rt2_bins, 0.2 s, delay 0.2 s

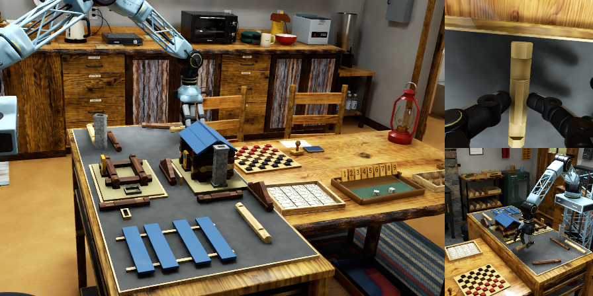R 816 295 945, 0 -2 -100, 3 -100 2, 17, tips 0 -22 175, 30 98 175, 0 19 178, -30 97 174. Camera 226 -1469 1564, 37 86 -36, 93 -37 7

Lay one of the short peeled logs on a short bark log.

0 111 109 155 128 128 128 251 128 128 128 128 128 128 128 128 128 128 128 128
